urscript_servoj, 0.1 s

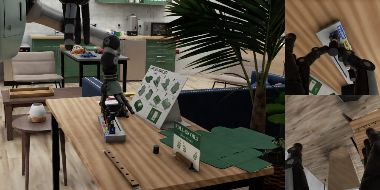R joints 164 55 -134 131 -84 42 63, 365 -303 499, 0 0 -100, 0 100 0, 126, tips 0 -75 145, 23 74 147, 0 74 147, -23 74 147. L joints 58 68 -78 109 -72 -18 105, 441 360 132, 8 -3 -100, -93 36 -8, 17, tips 0 20 144, 23 -78 145, 0 -15 146, -23 -87 141. Torso joints 853. Base. Camera 487 -1164 566, 5 97 -22, 100 -5 3
servoj([2.8673, 0.9600, -2.3381, 2.2929, -1.4640, 0.7271, 1.0952]) # right
rq_move(0) # right
set_thumb([0.000, -0.075, 0.145]) # right
set_index([0.023, 0.074, 0.147]) # right
set_middle([0.000, 0.074, 0.147]) # right
set_ring([-0.023, 0.074, 0.147]) # right
servoj([1.0109, 1.1886, -1.3579, 1.9095, -1.2576, -0.3178, 1.8368]) # left
rq_move(220) # left
set_thumb([0.000, 0.020, 0.144]) # left
set_index([0.023, -0.078, 0.145]) # left
set_middle([0.000, -0.015, 0.146]) # left
set_ring([-0.023, -0.087, 0.141]) # left
set_torso([0.853])
set_base([0.000, 0.000, 0.0000])

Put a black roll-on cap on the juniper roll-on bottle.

servoj([1.0061, 1.1933, -1.3567, 1.9093, -1.2535, -0.3190, 1.8534]) # left
rq_move(251) # left
set_thumb([0.000, 0.003, 0.138]) # left
set_index([0.023, -0.079, 0.145]) # left
set_middle([0.000, 0.010, 0.134]) # left
set_base([0.000, 0.000, 0.0002])
